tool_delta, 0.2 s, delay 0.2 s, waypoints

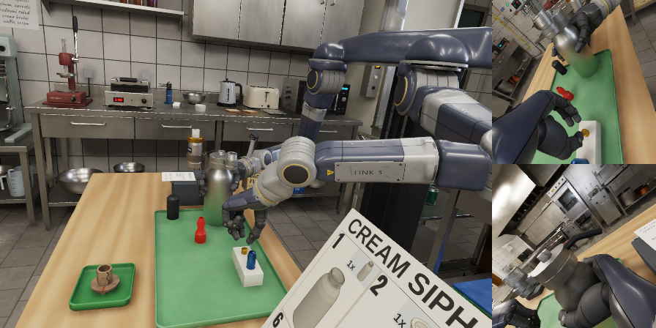R -42 309 759, 1 18 -98, -100 -2 -1, 61, tips 15 12 124, 21 93 125, 5 84 124, -12 89 121, -27 96 106. L 30 354 591, 0 100 1, 72 0 -69, 15, tips 16 -34 122, 23 -63 124, 6 -65 124, -10 -41 65, -21 -39 58. Base. Camera 1266, 3 30 95, 100 -9 0

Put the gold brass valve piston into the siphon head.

R498499502501500502485t499524497i499489501m500499501r500499500l501489504 L499500511500499501511t500508502i501496500m500497501r500500500l500500500 B500500500
